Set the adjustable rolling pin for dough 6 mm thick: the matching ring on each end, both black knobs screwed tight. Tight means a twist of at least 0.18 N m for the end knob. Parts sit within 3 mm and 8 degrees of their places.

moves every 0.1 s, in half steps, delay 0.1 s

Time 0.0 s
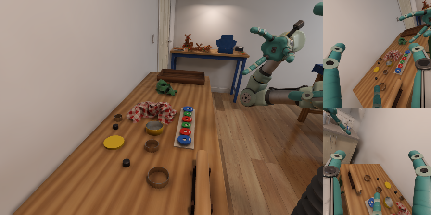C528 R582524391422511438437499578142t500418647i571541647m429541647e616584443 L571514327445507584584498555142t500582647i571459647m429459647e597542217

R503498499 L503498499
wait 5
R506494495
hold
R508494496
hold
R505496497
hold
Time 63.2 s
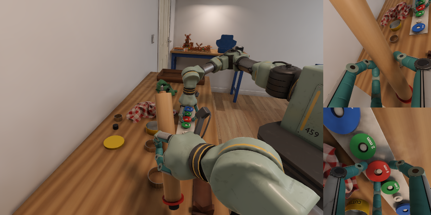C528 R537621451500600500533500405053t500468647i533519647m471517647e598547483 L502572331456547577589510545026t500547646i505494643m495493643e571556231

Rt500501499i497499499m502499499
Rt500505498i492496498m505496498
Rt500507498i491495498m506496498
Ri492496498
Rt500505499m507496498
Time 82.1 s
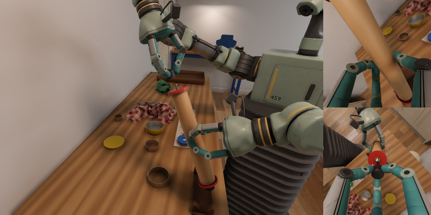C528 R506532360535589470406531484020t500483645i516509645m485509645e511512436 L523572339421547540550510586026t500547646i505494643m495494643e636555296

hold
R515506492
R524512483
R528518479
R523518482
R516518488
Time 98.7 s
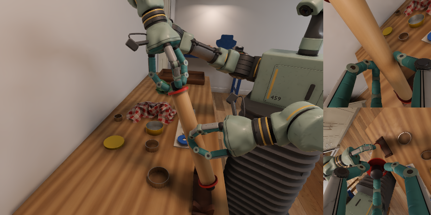C528 R510538356535589470486536592037t500473646i523513647m477513647e510516434 L523572339421547540550510586026t500547646i504494643m495494644e636555296

R504496501451376543500t500510501
R504496501454384540500t500505500i495498500m505497500
R504496501459398535500i495497500m505497500
R504498501469422526500t500504498i496498498m504498498
R504498501482454515500t500512496i488493494m512493494
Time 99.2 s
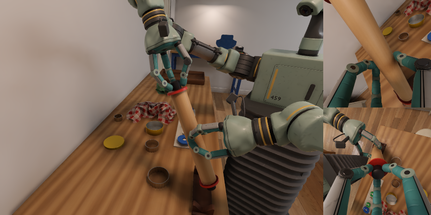C528 R510538356535589470413543526025t500480647i518511647m482510647e510515434 L523572339421547540550510586026t500547646i504494643m494494644e636555296

R504498501491478508500t500519491i482488488m519489488
Rt500519490i480486487m522488486
Rt500515492i485487490m518490489
Rt500512495i489489494m514492493
R504496501503504499500i488489493m514491493
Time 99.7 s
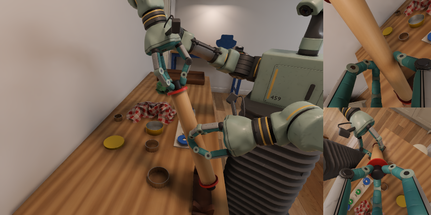C528 R510539355535589470407538504021t500483646i515511646m484510646e510515434 L523572339421547540549510586026t500547646i504494643m495494644e636555296

R504496501511526491500t500513494m514491492
R504496499520552483500
R506496500532582472500
R506496502540604467500t500513494i488491493m512491493
R504496501546616462500
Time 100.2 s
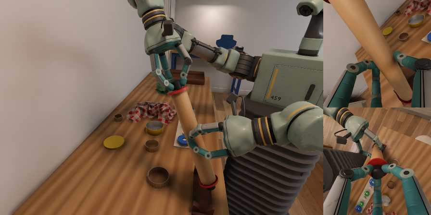C528 R510538355535589470414543528021t500482646i516510646m484510646e510515434 L523572339421547540549510586026t500547646i504494643m495494644e636555296

R504498501549622459500
R504498501549622459500
R504498501549624459500
R506496502549624459500e497512489
R506496502549624459500m511490493
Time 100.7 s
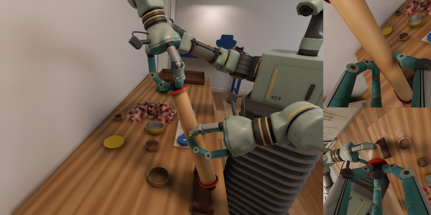C528 R510539355535589470480538590021t500482646i516510646m484510646e510516434 L523572339421547540550510586026t500547646i504494643m495494644e636555296

R506496502549624459500
R504498501549624459500
R504498499549624459500
R504498501549624459500
R506496502549624459500
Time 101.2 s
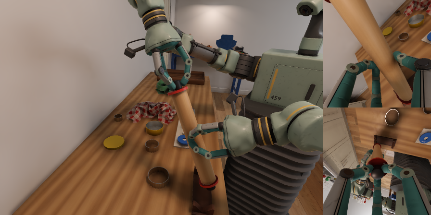C528 R510539355535589470565501576021t500482646i516510646m484510646e509518433 L523572339421547540550510586026t500547646i505494643m495494644e636555296

R506496502549624459500
R504496501549624459500
R504496499547624458500
R504496499547624458500
R504498501547624456500
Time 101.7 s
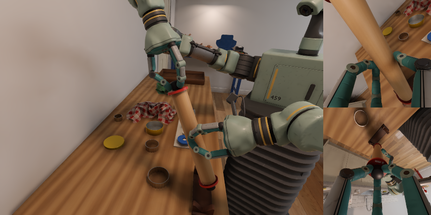C528 R510539356535589470594465504021t500482646i516510646m484510646e509520432 L523572339421547540550510586026t500547646i505494643m495494643e636555296

R506496502549622457500
R504498501549622457500
R506496500549622459500
R504496501549624459500m510490494e498518480
R504496501549624459500
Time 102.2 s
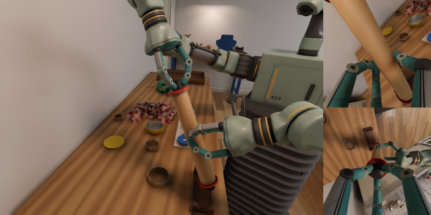C528 R510539355535589470539457419021t500482646i516510646m484510646e508521431 L523572339421547540550510586026t500547646i505494643m495494644e636555296

R504498501547622458500t500510495i491493495m508492495
R504498501543610463500t500503499i497498499m503497499
R504498501537594470500t500499500i501500500m500501500
R506496502525562481500t500498500i502501500m498501500
Rt500497500i502502500m497501500
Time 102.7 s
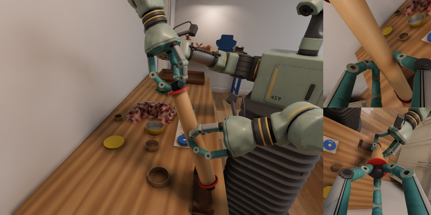C528 R510539355535589470457487411024t500481647i517511646m483511646e508525429 L523572339421547540550510586026t500547646i504494643m495494644e636555296

Rt500496500i503502500m496502500
R504498499501504498500t500494500i504502500m496502500
hold
Rm498501500
hold
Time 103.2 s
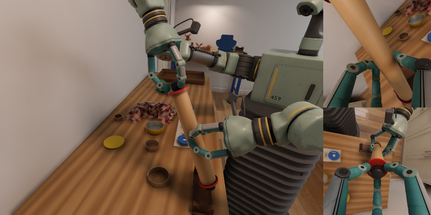C528 R510539355535589470444494418035t500474647i522513646m479513646e508525429 L523572339421547540550510586026t500547646i504494643m495494644e636555296

R504496501494486505500
R506496502485462514500
R504496501474432523500
R504498501462406532500
R504496501456390539500
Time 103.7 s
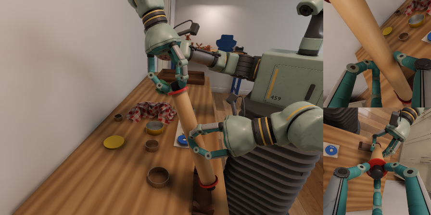C528 R510539355535589470454489412037t500473647i523513646m478513646e508525429 L523572339421547540550510586026t500547646i504494643m495494644e636555296

R504498501453382542500
R506496502451378543500
R506496502451376541500
R504498501451376541500
R504498501453376544500
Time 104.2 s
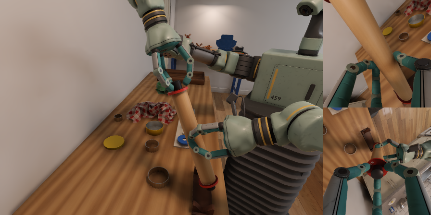C528 R510539355535589470541456420037t500473647i523513646m478513646e508522431 L523572339421547540550510586026t500547646i504494643m495494644e636555296

R504496499451376543500
R506496502451376543500
R504496501451376541500
R504498501451376541500
R504498501451376543500
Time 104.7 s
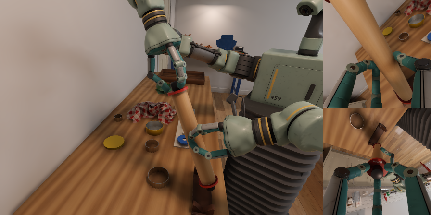C528 R510539355535589470593463499037t500473647i523513646m478513646e508520432 L523572339421547540550510586026t500547646i504494643m495494644e636555296

R504498499451376543500
R504496501451378543500
R506496502451378543500
R506496502451378541500
R504498501451376543500
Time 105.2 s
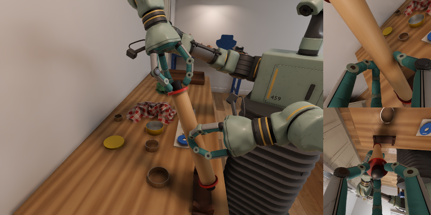C528 R510539355535589470562502578037t500473647i523513646m478513646e509518433 L523572339421547540550510586026t500547646i504494643m495494644e636555296

R504498501453376542500
R504496499451376543500
R504496499451376543500
R504496501451376543500
R506498502451376541500t500506500i493496500m504497500
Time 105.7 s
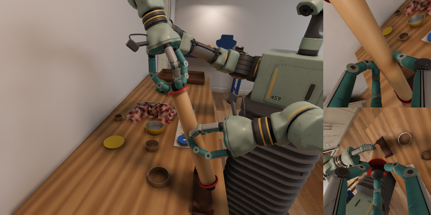C528 R510539355535589470486537592037t500473647i523513646m478513646e509517434 L523572339421547540550510586026t500547646i504494643m495494644e636555296

R506498502451376541500i492495500
R504498501454384540500t500506500i496497500
R504496501459398535500t500505500i497498500m504498500
R504496501470422528500t500501500i500499500m504498500
R504496501482454515500t500505498i494496498m505497498
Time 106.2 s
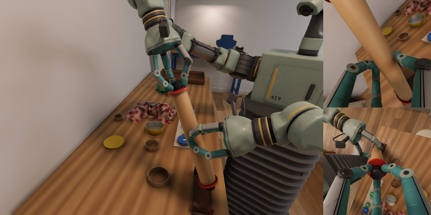C528 R510539355535589470416544532026t500479647i517510647m481511647e510516434 L523572339421547540550510586026t500547646i505494643m495494643e636555296

R504496501491478508500t500514493i482489490m516491491
Rt500521489i474485483m525487484
Rt500518491i478487485m523489486
Rt500516492i480488487m522489487
Rt500515492i481488488m521490488
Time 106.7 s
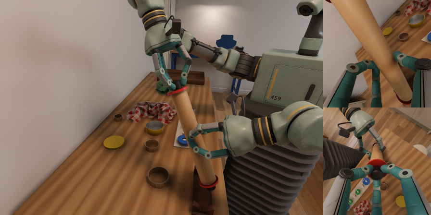C528 R510539355535589470407538503020t500482646i515509646m483509646e510516434 L523572339421547540550510586026t500547646i505494643m495494643e636555296

Rm520490488
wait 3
R504496501509526492500
R504496501521552481500
R504496501534584471500
R506496502541604465500
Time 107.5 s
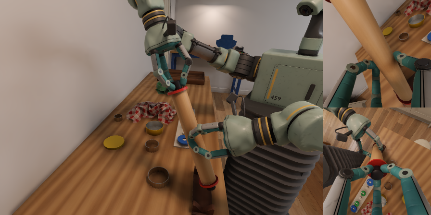C528 R510539355535589470412542520020t500482646i515508646m483510646e510516434 L523572339421547540550510586026t500547646i505494643m495494643e636555296

R506494502546616462500i479489487m521489487
R506496502548620461500
R504496501549622459500
R504496501549624459500
R504496501549624459500
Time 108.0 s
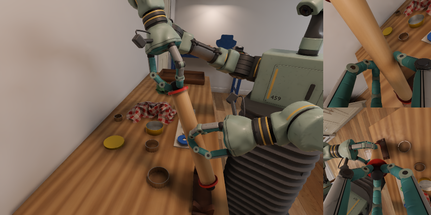C528 R510539355535589470461543582020t500482646i515508646m483510646e509516434 L523572339421547540550510586026t500547646i505494643m495494643e636555296

R504496501549624459500
R504496501549624459500t500516492i478490486
R504496501547624458500e496516486
R504496501547624458500
R506496502549624459500
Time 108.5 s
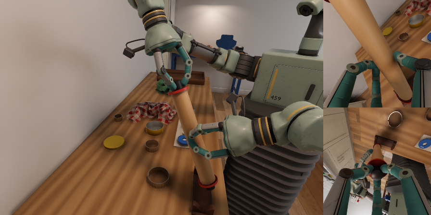C528 R510539355535589470557506582020t500482646i515508646m483510646e509518433 L523572339421547540550510586026t500547646i505494643m495494643e636555296

R504496501549624459500
R506494502549622459500
R504496501549622459500
R504496501549624459500
R504496501549624459500
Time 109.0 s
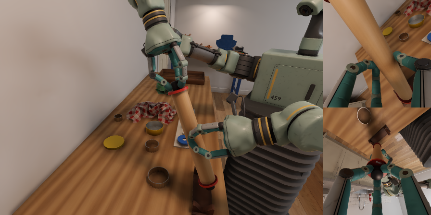C528 R510539355535589470594469516020t500482646i515508646m483510646e508520432 L523572339421547540550509586026t500547646i505494643m495494643e636555296

R504496501547624458500
R504496501547624458500
R504496501547622458500
R504496501544610461500i477490486m521488487
R504496501538592468500
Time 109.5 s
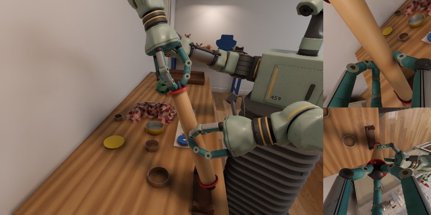C528 R510539355535589470549455425020t500482646i515508646m484510646e508522432 L523572339421547540549509586026t500547646i505494643m495494644e636555296

R504496501525562481500
hold
hold
Ri476492486
hold
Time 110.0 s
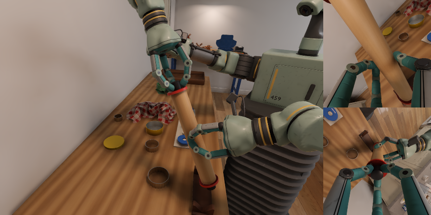C528 R510539355535589470515463408020t500482646i516508646m484510646e508523431 L523572339421547540550509586026t500547646i505493643m495494644e636555296

hold
R504496501512532489500
R504496501521556479500
R504496501521556479500
hold
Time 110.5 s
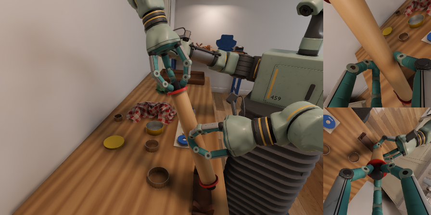C528 R510539355535589470496469405020t500483646i516508646m484511646e508523431 L523572339421547540550509586026t500547646i505493643m495494644e636555296

R504494501506514495500
Ri475494486m519485487
hold
hold
R504496501505514497500
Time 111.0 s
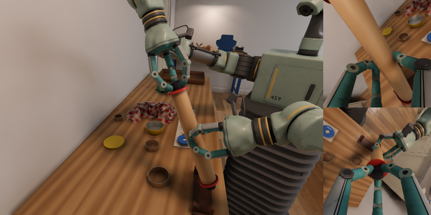C528 R510539355535589470486473405020t500483646i516508646m484511646e508524430 L523572339421547540550509586026t500547646i505493643m495494644e636555296

R504496501511524493500t500515493i474495486m519484487
R504496501511524493500
hold
R504496501503508499500
Ri474496486m518484487
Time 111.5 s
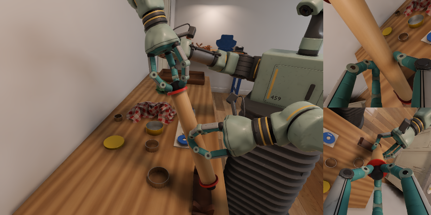C528 R510539355535589470475478406021t500483646i516508646m484511646e508524430 L523572339422547540550509586026t500546646i505493643m495493644e636555296

hold
hold
R504496501503510497500
R504496501506518494500t501514493i474497487m517484488
hold
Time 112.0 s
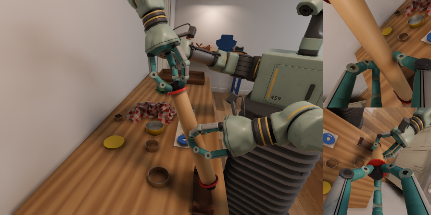C528 R510539355535589470472479406021t500483646i516508646m484511646e508524430 L523572339422547541550509586026t500546646i505493643m495493644e636555296

R504496501505512497500
hold
hold
hold
R504496501509524490500t501514493i474497486m518483487
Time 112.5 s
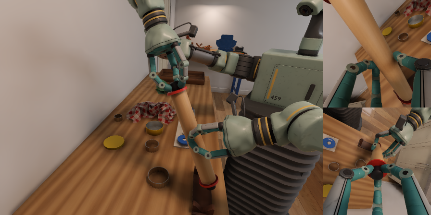C528 R510539355535589470466482408021t500483646i516509646m484511646e508524430 L523572339422547541550509586026t500546646i505493644m495493644e636555296

R504496501518544485500
R504496501518544485500
hold
hold
hold
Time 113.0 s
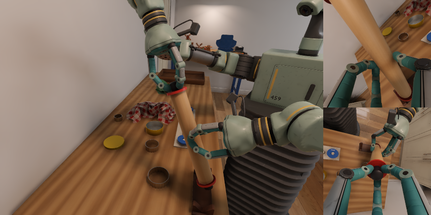C528 R510539355535589470447492415021t500483646i515510646m483511646e508525430 L523572339422547541550509586026t500545646i505493644m495493644e636555296

R504494501500502500500 Lt500474493i477517479
R506494502t501510495i488494493m519494492 Lt500486496i473510481m527510482
Rt501513494i493489495m521496492 Li471507482m529507482
Ri496487496m521497492 L504498501t500508507i501490506m499490506
Ri494486495 Lt500507506i499491505m501491505
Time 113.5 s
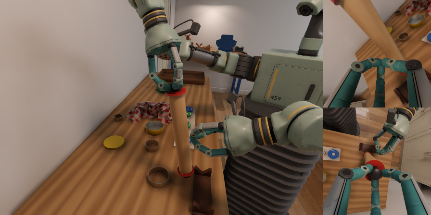C528 R510539355535589470446493416022t500480647i508515645m480507645e508525430 L523572339421547540550510586009t500520641i505507643m495507642e636555296

Ri492487493m518494492 Lt500504504
R504498501m515494493 L504496501t500498501
Lt500496500
Rt500513494i488487492m513494494 Lt500496501m503500499
Ri489487492 Lt500496501
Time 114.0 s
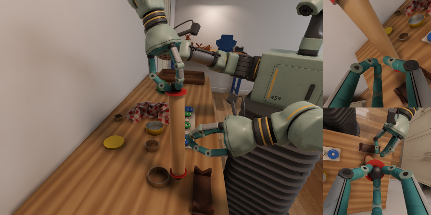C528 R510539355535589470446493416022t500480647i513513646m484509645e508525430 L523572339421547540550510586009t500523646i507498648m493498648e636555296

Ri489487492 Lt500495500
Ri489486492 Lt500494500
Lt500494500
Lt500495500
Ri489486491 Lt500494500
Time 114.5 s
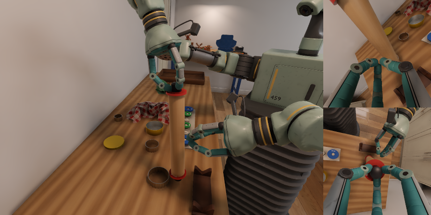C528 R510539355535589470446493416022t500480647i514511646m484509645e508525430 L523572339421547540550509586003t500514647i507498648m493498648e636555296

Lt500494500
Rt500515493i488484491m513494494 Lt500494500
Rt500516492i487484490m513493493 Lt500494500
Rt500517492i486484490m513493493 Lt500495497i492503496m508503496
Ri485484489m513492493 Lt500495497i493504496m507504496
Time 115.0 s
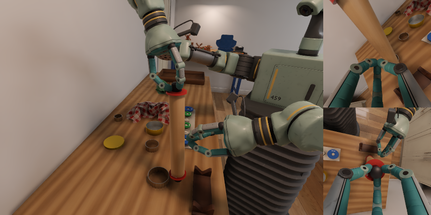C528 R510539355535589470446493416021t500479647i515510646m485509645e508525430 L523572339421547540550509586000t500508648i507496648m493497648e636555296

Ri485483489m514492493 Li493504496m507504496
Rt500518491i485483488m514491492 Li493504496m507504496
Ri484482488
hold
hold
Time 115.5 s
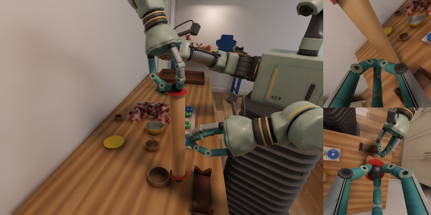C528 R510539355535589470446493416021t500479647i515509646m485509645e508525430 L523572339421547540550509586000t500508647i506497648m494497648e636555296

Rt500519491i483482487m515491492
Rt500520490i483481486m515490491 Lm506504496
Li494504496
Ri482481486
hold
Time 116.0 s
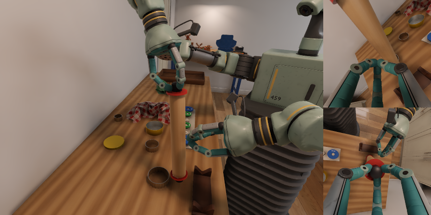C528 R510539355535589470446493416021t500479647i515509646m486509645e508525430 L523572339421547540550509586000t500508647i506497648m494497648e636555296

hold
hold
hold
Ri482480486m514490492
hold
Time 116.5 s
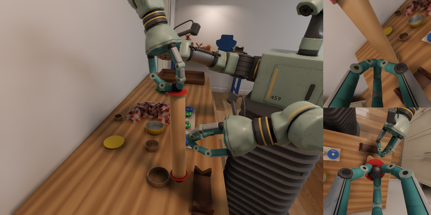C528 R510539355535589470446493416021t500479647i515509646m486509645e508525430 L523572339421547540550509586000t500508647i506497648m494497648e636555296

hold
hold
Ri483480486m513491493 Li495504497m505503497
hold
hold
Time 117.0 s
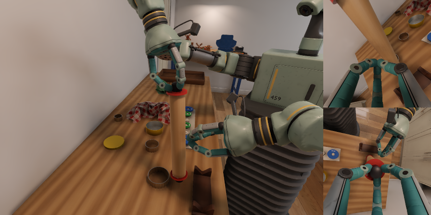C528 R510539355535589470446493416021t500479647i516509646m486508645e508525430 L523572339421547540550509586000t500508647i506497648m494497648e636555296

Rt500521489m512491493 Lm505504496
hold
Lt500496498
hold
hold
